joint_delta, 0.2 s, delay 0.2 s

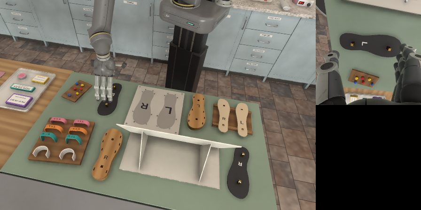R joints 17 51 -4 115 7 18 -63, 489 -165 89, -1 0 -100, 88 47 -1, 152, tips 0 -92 176, 30 90 178, 0 90 178, -30 90 178. Torso joints 958. Base. Camera 1043 448 847, -58 -33 -75, -54 84 6

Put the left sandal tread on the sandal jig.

R487527499491533475544500t500500500i500500500m500500500r500500500 B500500500
